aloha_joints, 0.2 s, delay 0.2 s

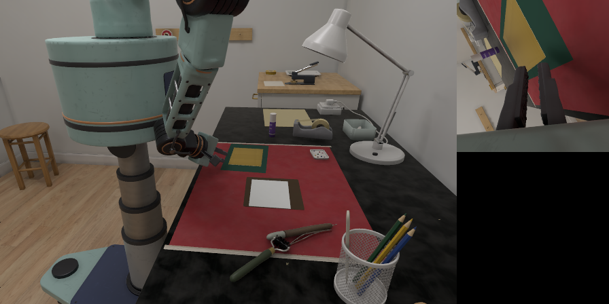R joints 43 95 -1 120 -72 -64 -131, 310 -7 27, 56 63 -54, -34 -42 -84, 12. Torso joints 349. Camera 412 -828 418, -11 91 -41, 99 11 -1
[0.751, 1.659, -0.021, 2.102, -1.249, -1.117, -2.294, 0.15, 0.349]

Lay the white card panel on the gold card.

[0.574, 1.421, 0.033, 2.282, -0.764, -0.989, -2.457, 0.35, 0.349]
